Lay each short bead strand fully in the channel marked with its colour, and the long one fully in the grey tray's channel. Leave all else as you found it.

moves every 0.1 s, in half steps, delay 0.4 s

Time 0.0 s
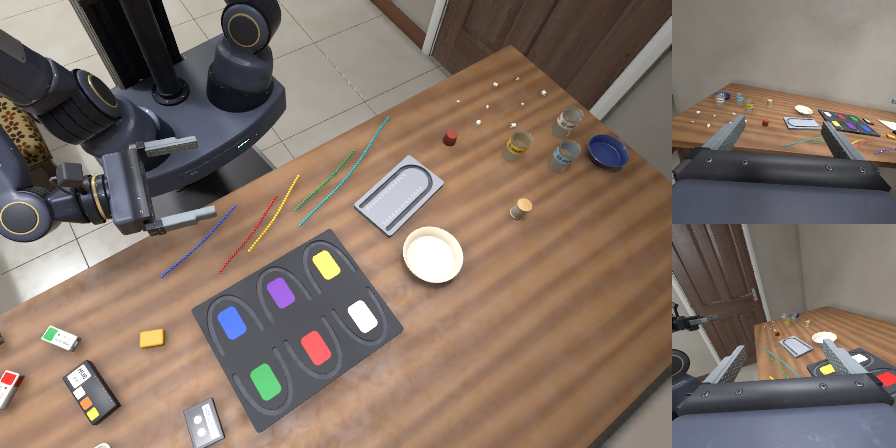C563 R457635338594508534534510406110e365582366 L525639459550507414415489449110e445582482

hold
R500494500 L500494500e500494500
R500480500e500482500 L500480500e500482500
R498464501e499466503 L498464501e497466499
R498452501e497458503 L498452501e495460498
R500450500e498456505 L500448500e493458499
R500454500e499458503 L500452500e496460500
R501458502e500460500 L500460500e500460500
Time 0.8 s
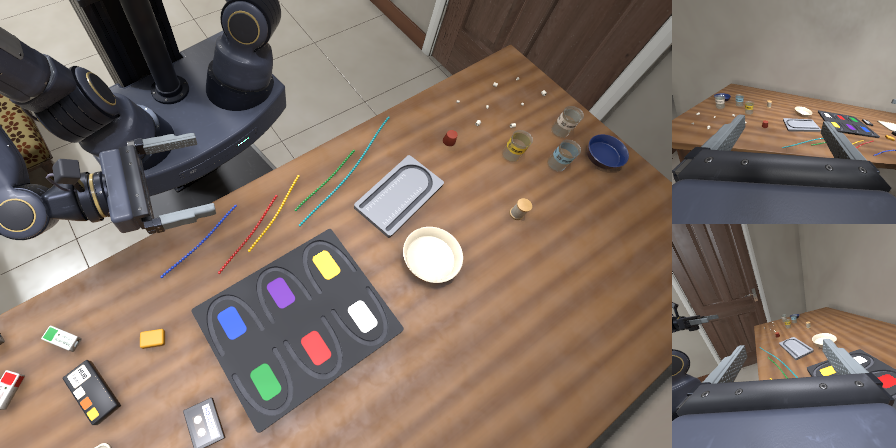C563 R457632338594508534534510406110e365580367 L525636459550507414415489449110e445580481

R500464500e501460497 L500464500e505458502
R500476500e505464491 L500476500e515462504
hold
hold
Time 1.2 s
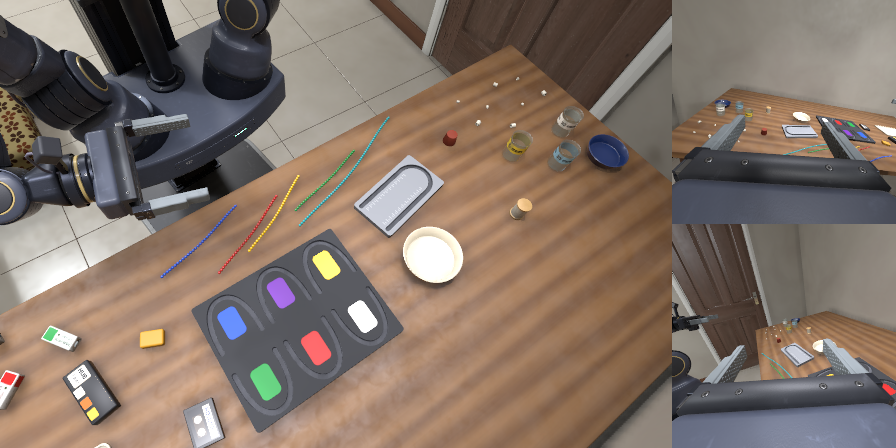C563 R457621338594508534534510406110e365571367 L525625459550507414415489449110e443571481

hold
hold
hold
R502504504498498501500
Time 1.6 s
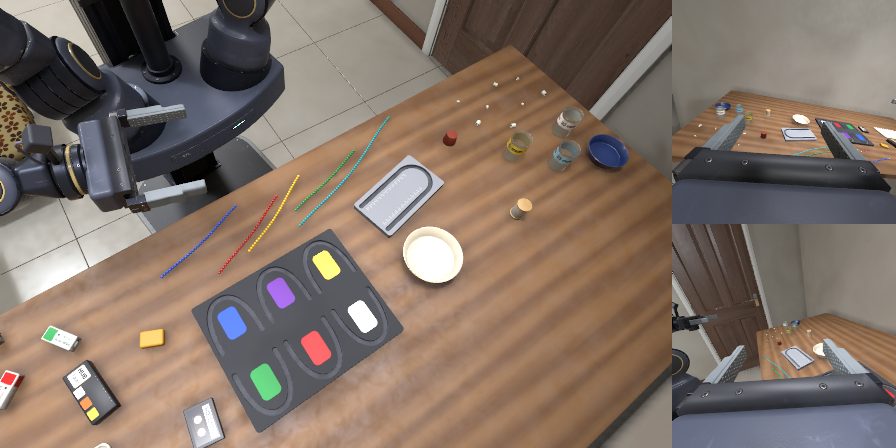C563 R457618338594508534534510406110e366564366 L525622459550507414415489449110e446564482

R506510508497496503488
R518528521496492511500
R531546535492488517470
R543568549486482524500
R552584558482476528469
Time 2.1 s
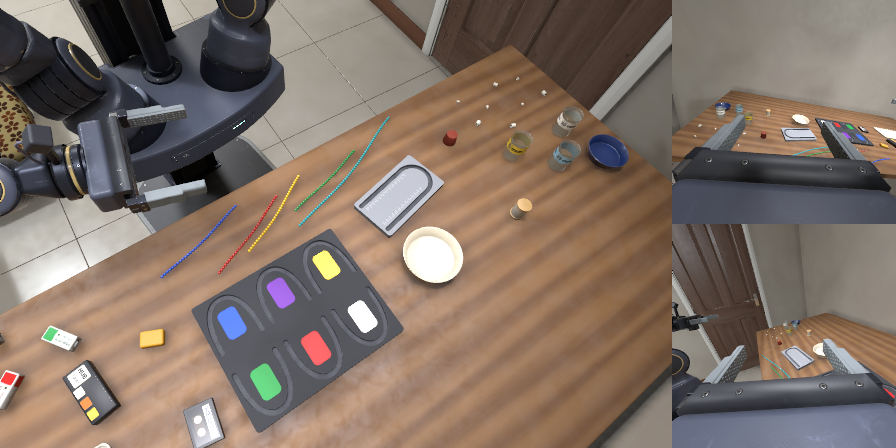C563 R457618338593508535534509406110e366564366 L525622459550507414415489449110e445564482

R555590561480474529500
R556594563478474529479
R553596562477476528500
R551596561476476526487
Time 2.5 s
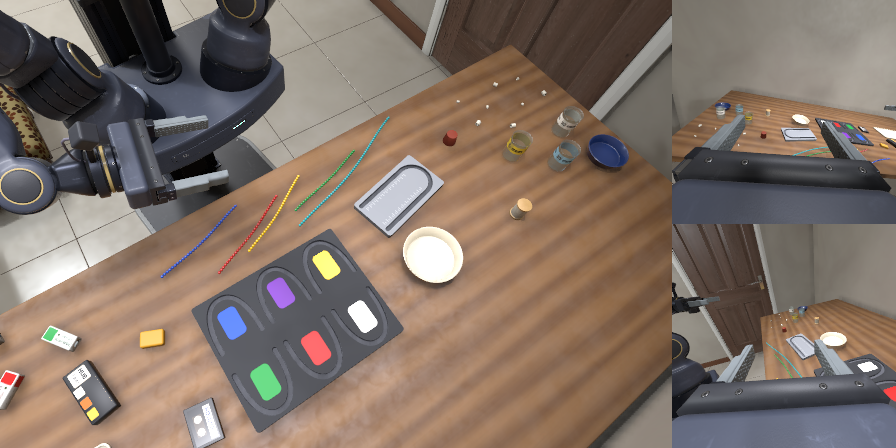C563 R464628345588522543542508410080e369565361 L525622459550507414415489449110e445564482

R550600559474474525500
R546600554474474525500
R537592545475478522500
R529584535477482517500
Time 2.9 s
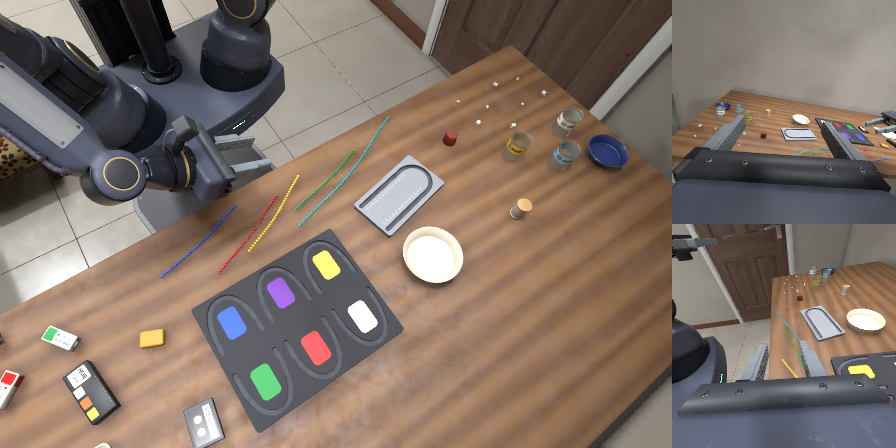C563 R476649359571546553558505418045e383568351 L525622459550507414415489449110e445564482

R519566524481486513500
R511548515486490508500
R503526507493494505500
R499510503496498502500
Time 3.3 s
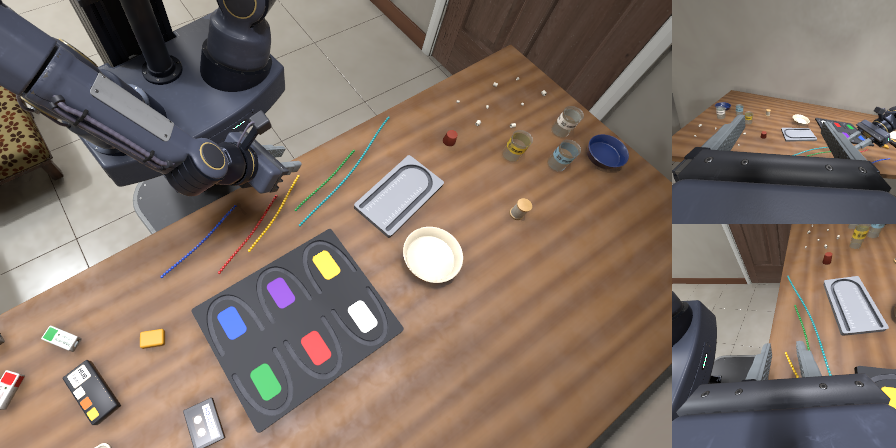C563 R486671371550568554572502431035e405573347 L525622459550507414415489449110e445564482

R498502501
R498500501
hold
hold
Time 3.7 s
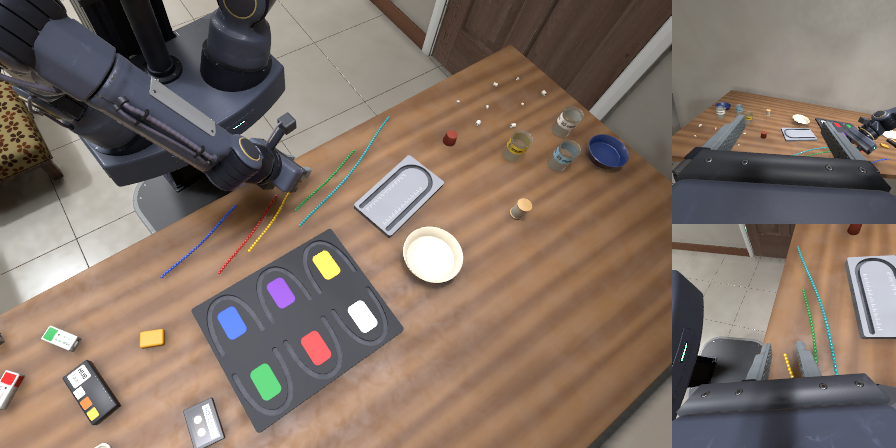C563 R490682375540576550578500437035e417577348 L525622459550507414415489449110e445564482

hold
hold
R497498499
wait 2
R498498501
hold
R498500501500498500483
R498502501
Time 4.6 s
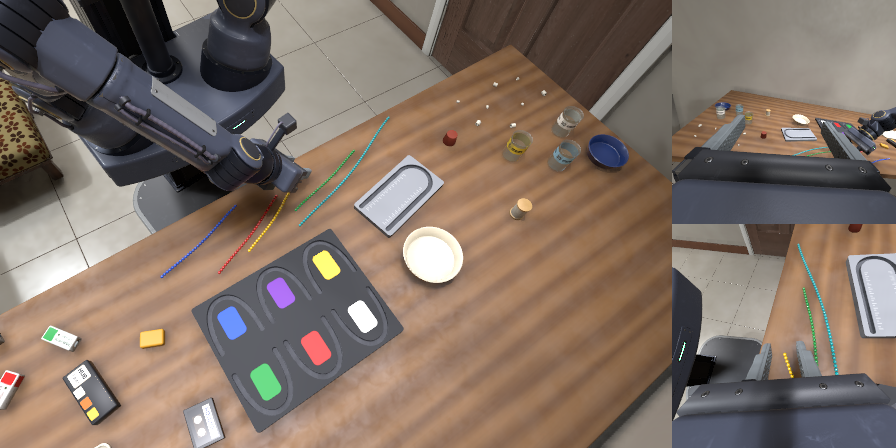C563 R490682375541577549577500437035e417577348 L525622459550507414415489449110e445564482

R498506501500500500500
R498514501
R498522501
R498524501
R498520501
R498512501
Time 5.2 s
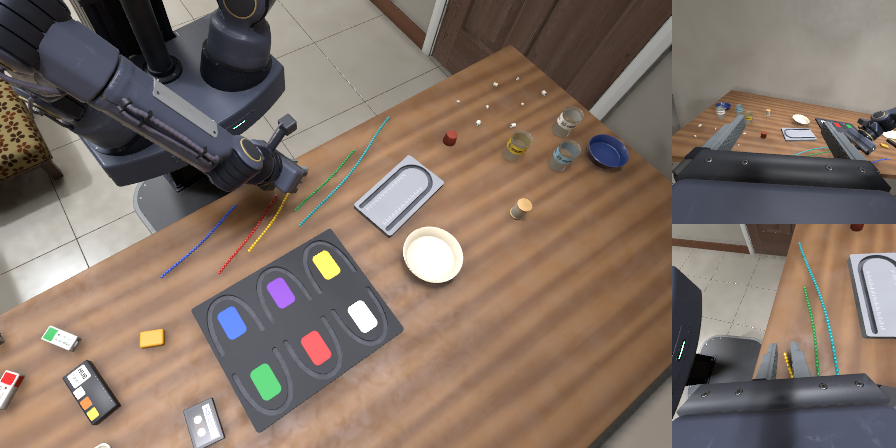C563 R490684375540577550578500437018e417577348 L525622459550507414415489449110e445564482

R498504501
R498500501
hold
R498500501500500500482
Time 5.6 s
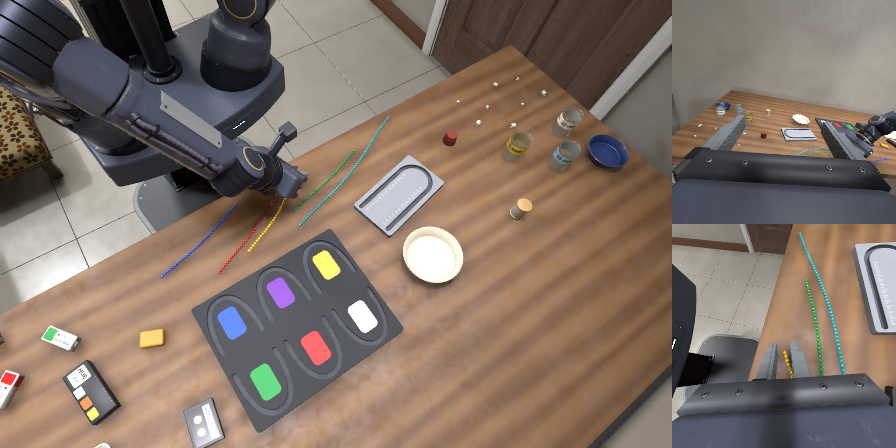C563 R490689375540577550578500437018e420580345 L525622459550507414415489449110e445564482

hold
hold
hold
hold
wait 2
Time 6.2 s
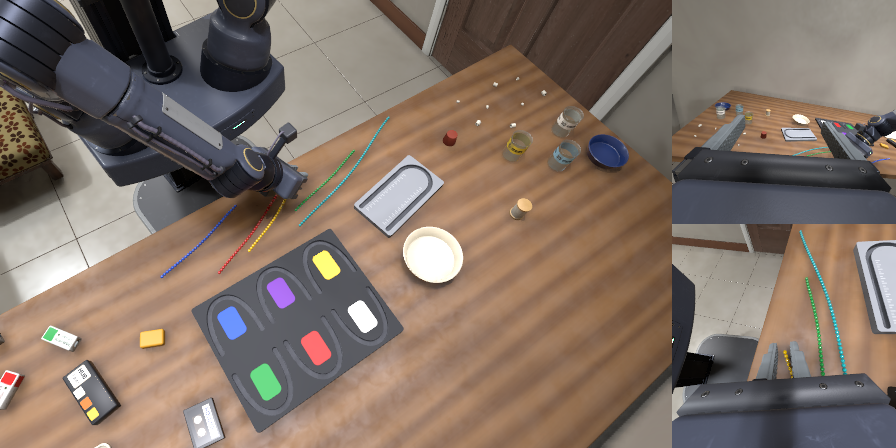C563 R490689375540577550578500437010e420581345 L525622459550507414415489449110e445564482

hold
R497490499502502499500
R497476499503502497500
R500458500509504491500
R500442500516506486500
R497424499517510484500
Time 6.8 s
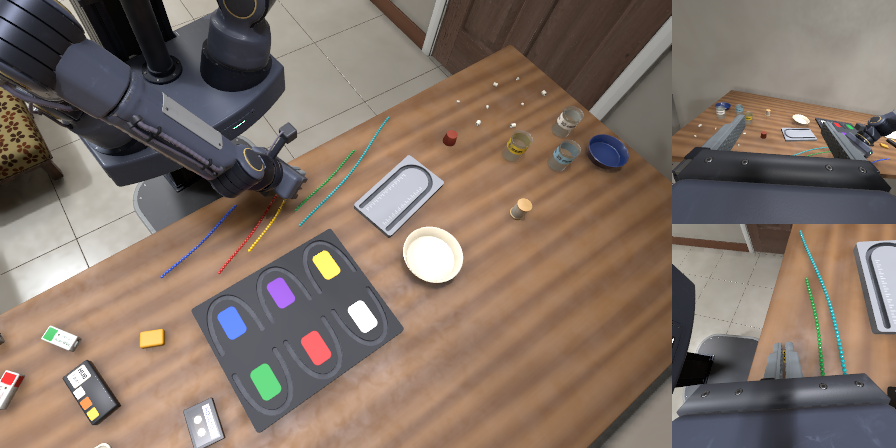C563 R489689375540577550578500437004e420581345 L525622459550507414415489449110e445564482

R497412499517512484500
R499406498513514490500
R499404498507516495500
R500404500501518497500
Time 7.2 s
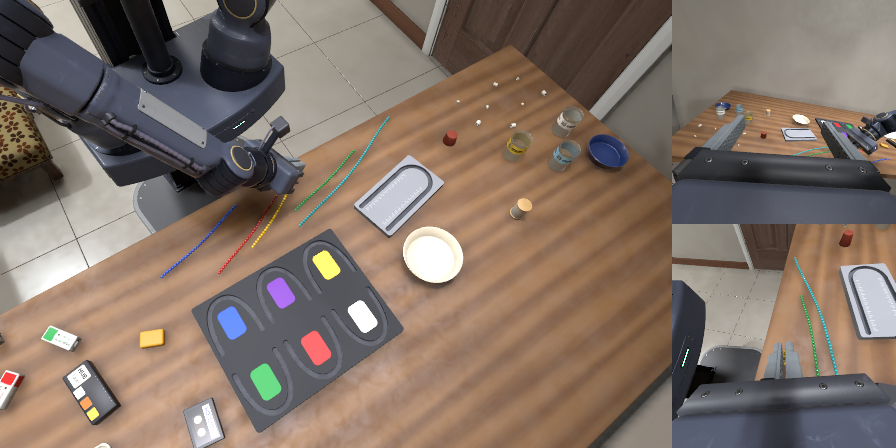C563 R490679375548569554575500434004e413578344 L525622459550507414415489449110e445564482

R500410500500520500500
R501420497500522500500
R502434495500522500500
R502452490500524500500
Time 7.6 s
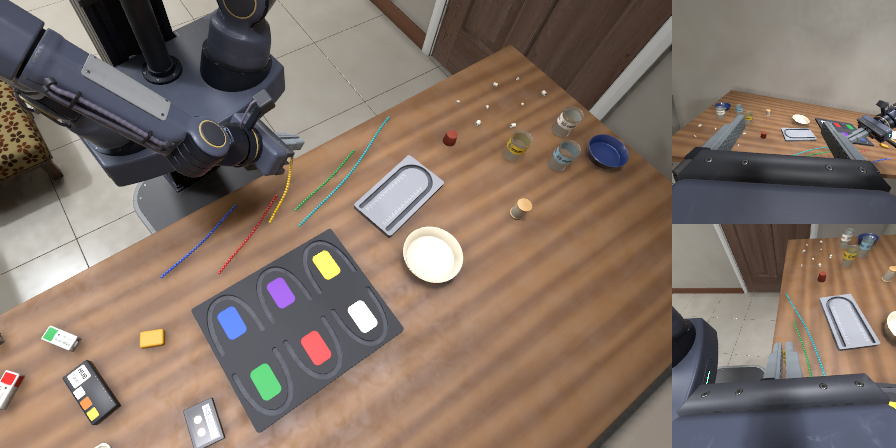C563 R490658374558562553567500426004e399571348 L525622459550507414415489449110e445564482

R506464484500526500500
R508476473500526500500
R511482460499526498500
R515490445499526498500
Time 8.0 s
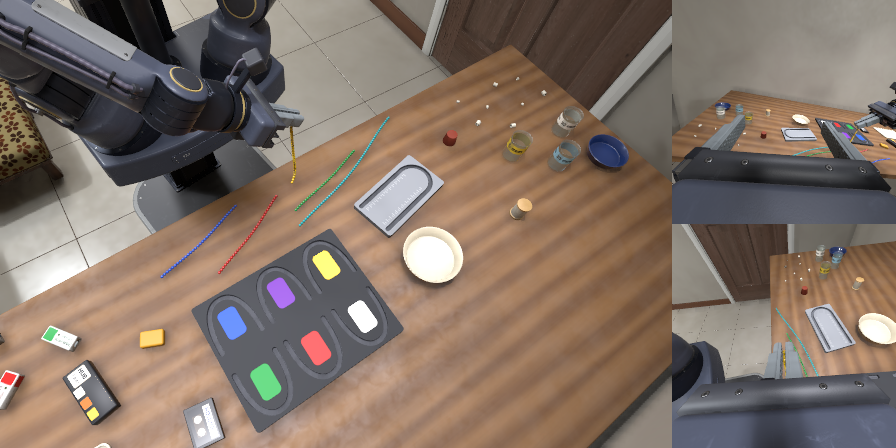C563 R490642373566562542553500415004e387564359 L525622459550507414415489449110e445564482

R520492428500528500500
R525496413500526500500
R526498397500526500500
R529500387500524500500
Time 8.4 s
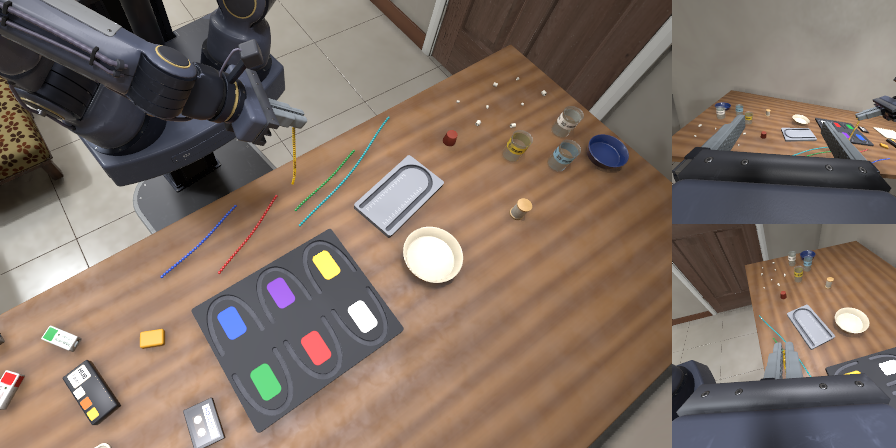C563 R492637366574562528536500407004e382563363 L525622459550507414415489449110e445564482

R534500378500524500500
R533500381500524500500
R531498386499522498500
R528498389497520499500
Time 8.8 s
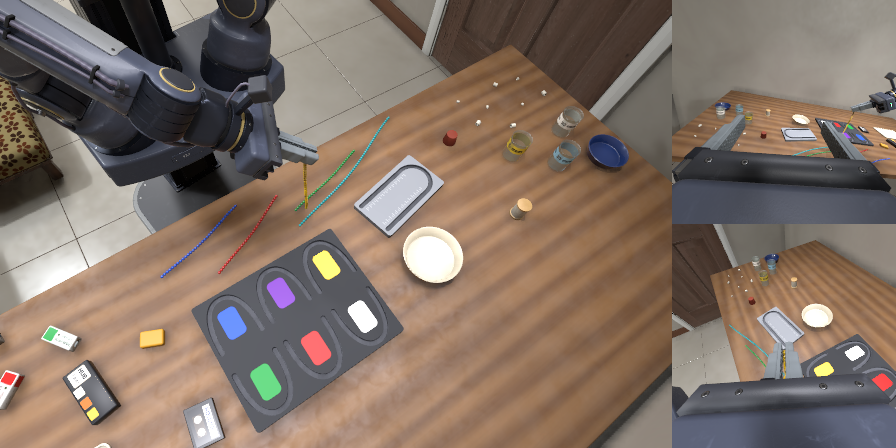C563 R498636346577562513516500401004e386563361 L525622459550507414415489449110e445564482

R525498404497518499500
R520498421499516498500
R516498436500514500500
R511498456500510500500
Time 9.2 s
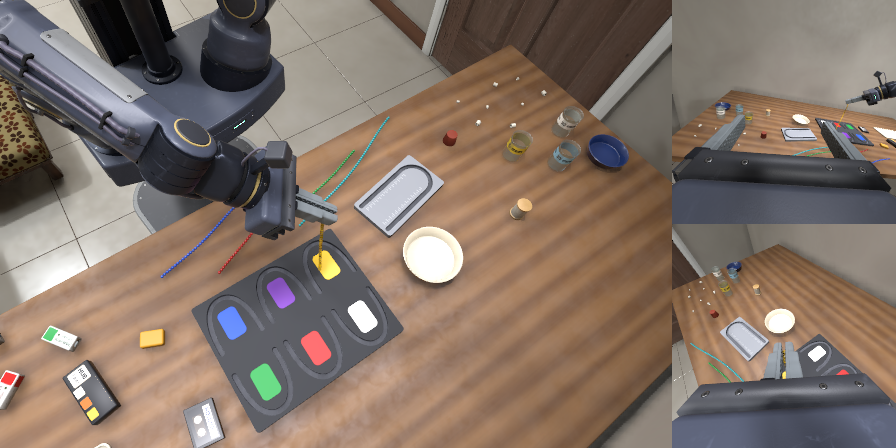C563 R506637320578562500500500400004e396567355 L525622459550507414415489449110e445564482

R508498473499508498500
R503498481499506498500
R500498491500504500500
R498498496
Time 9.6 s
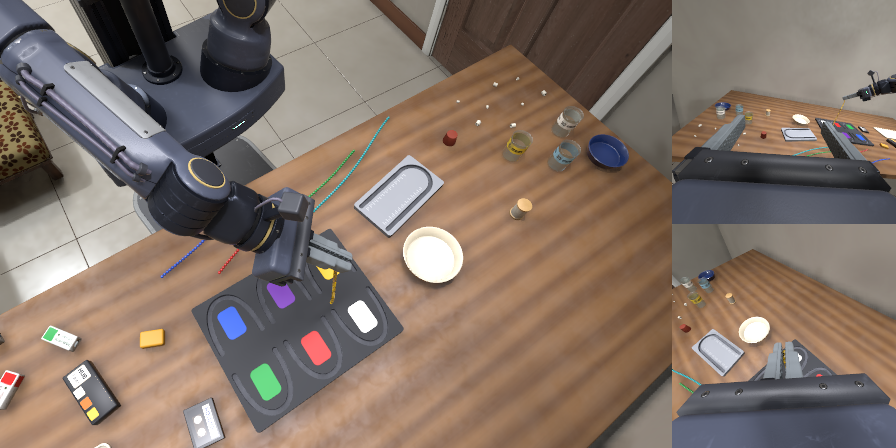C563 R510636303578562491489500401004e405570351 L525622459550507414415489449110e445564482

hold
hold
hold
hold
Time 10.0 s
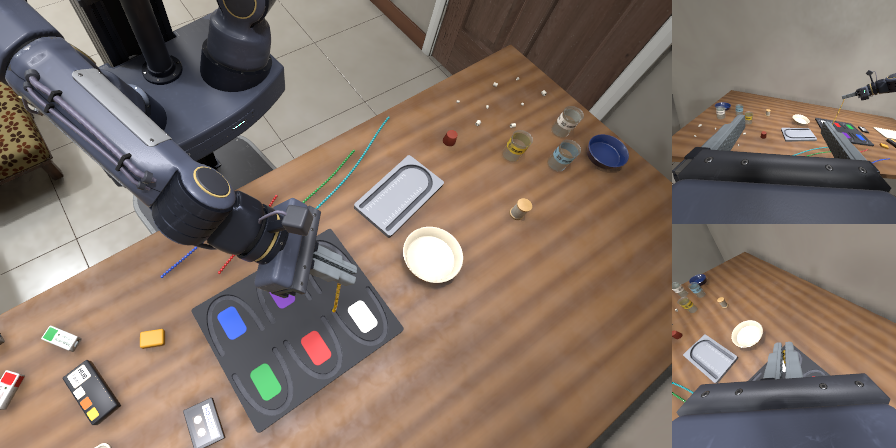C563 R511636300578562488485500401004e407572350 L525622459550507414415489449110e445564482

hold
R497500503
hold
R498498501
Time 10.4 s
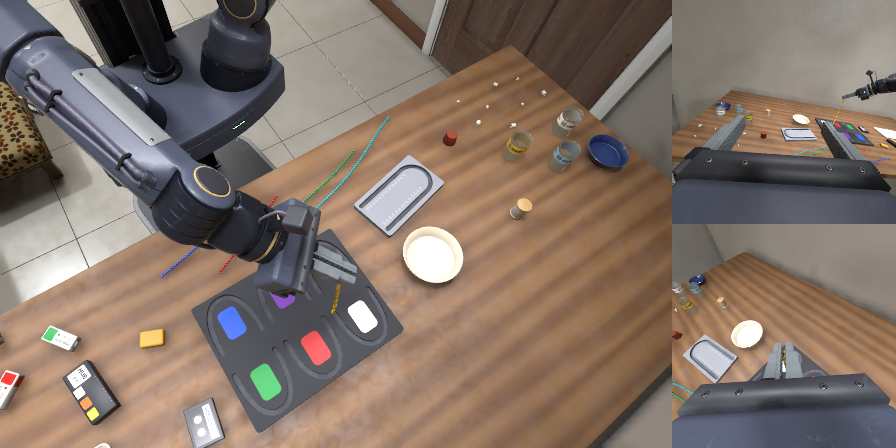C563 R511636300578562488485500401004e407572350 L525622459550507414415489449110e445564482

hold
hold
hold
hold
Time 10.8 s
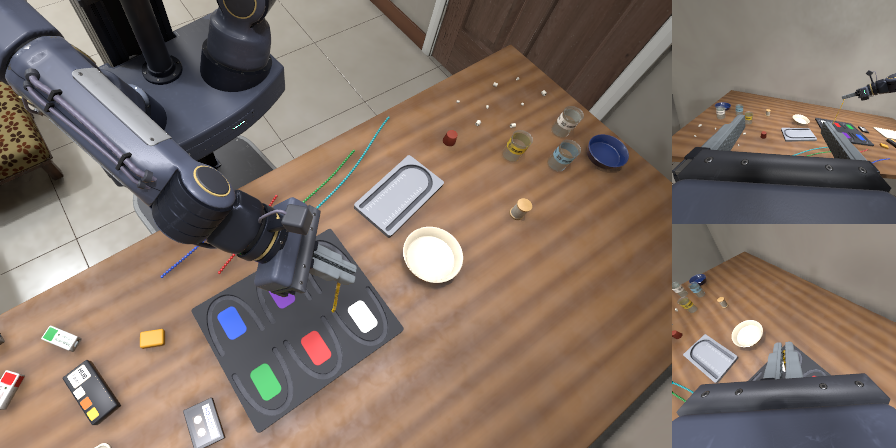C563 R511637300578562488485500401004e407571351 L525622459550507414415489449110e445564482

R500498500
hold
R496498502
R493500505
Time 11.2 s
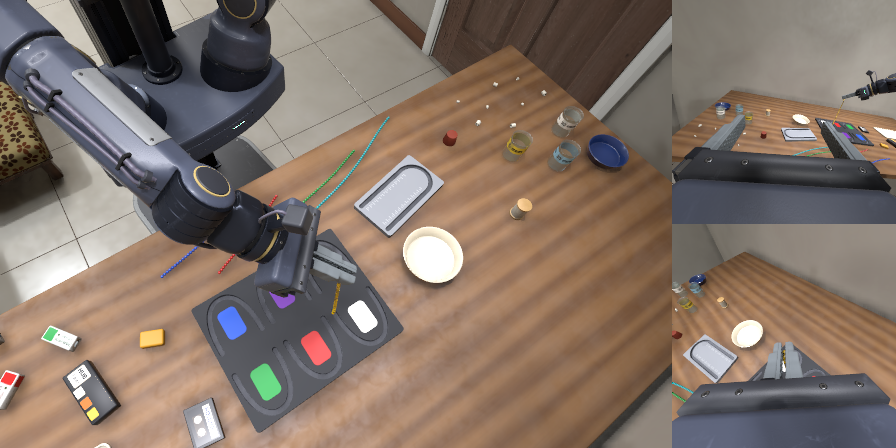C563 R511637300578562488485500401004e407572350 L525622459550507414415489449110e445564482

R493504510
R490508513
R488512516
R487510519
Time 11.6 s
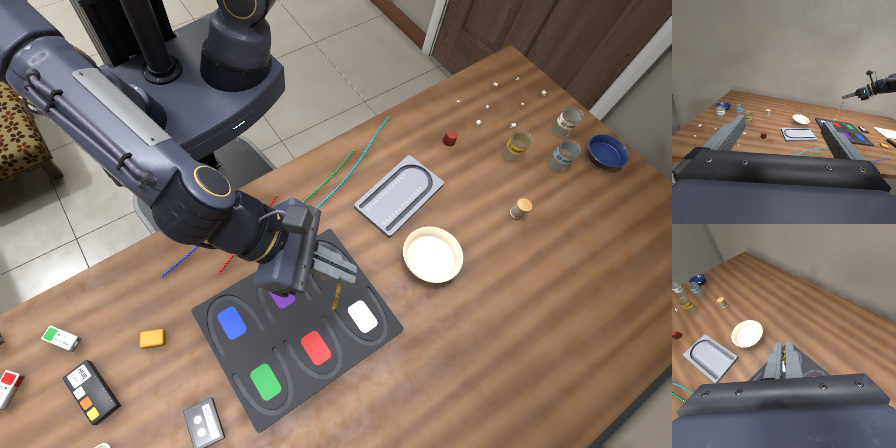C563 R511637300578562488485500401004e407572350 L525622459550507414415489449110e445564482

R484508522
R483504525
R481504526
R481502526
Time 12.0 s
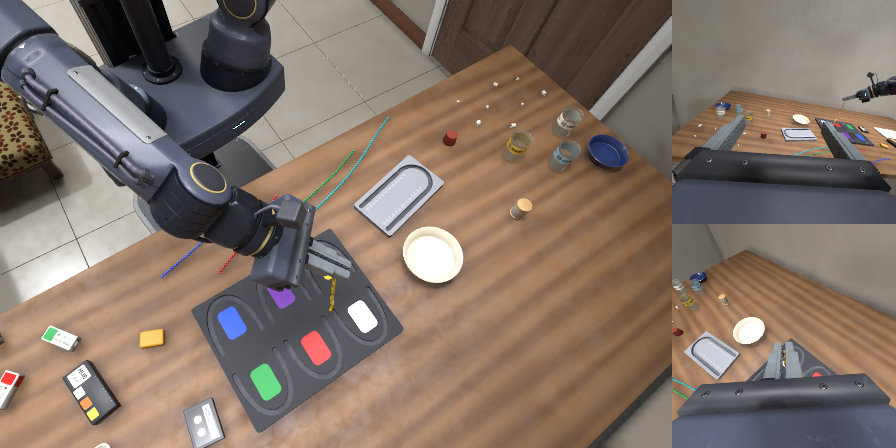C563 R509639303578562488485500401004e405571351 L525622459550507414415489449110e445564482

R481502526
R482502528
R482504528
R481504526500502500500
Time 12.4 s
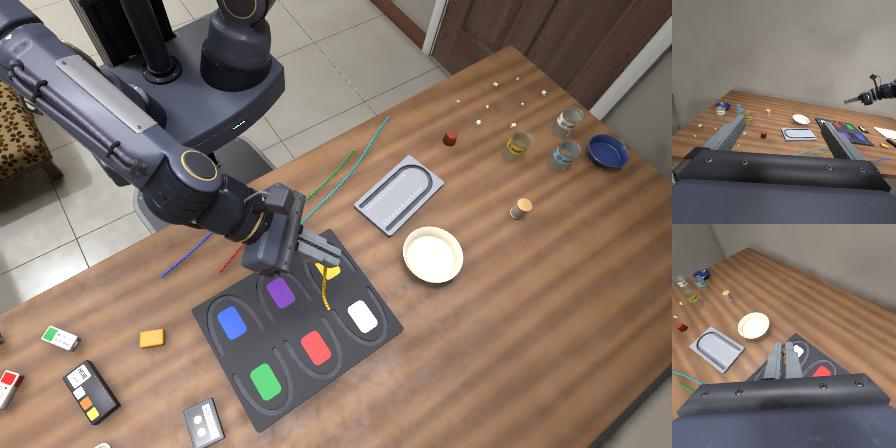C563 R505640308578562488485500401004e401569352 L525622459550507414415489449110e445564482

R479506527500506500500
R480512529500508500500
R482522530501510502500
R487538530501512502500
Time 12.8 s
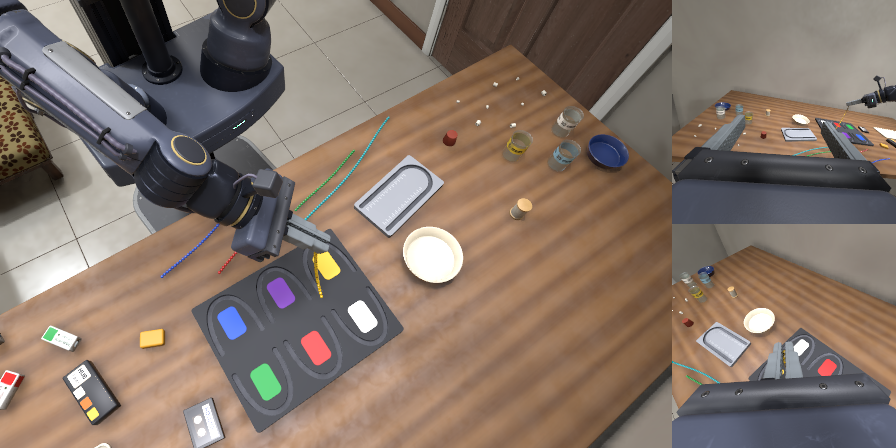C563 R502641314578562488485500401004e397567354 L525622459550507414415489449110e445564482

R490552531500516500500
R495558533500518500500
R498560536500520500500
R505552535499522503500
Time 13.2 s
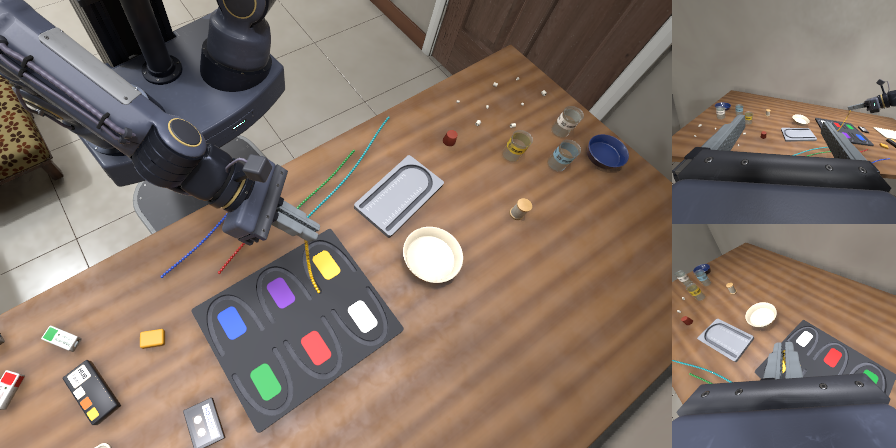C563 R498647321576562482477500403004e394566357 L525622459550507414415489449110e445564482

R511544535502524504500
R520540531502524504500
R528542523502524504500
R533542511502524505500
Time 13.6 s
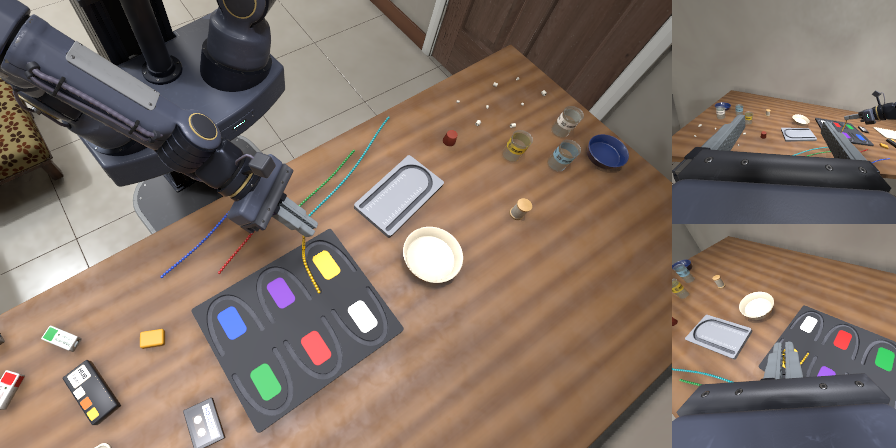C563 R497658327573562472464500407004e396568351 L525622459550507414415489449110e445564482

R535540500502524505500
R535536491503520503500
R534536483503518503500
R531536476502516504500
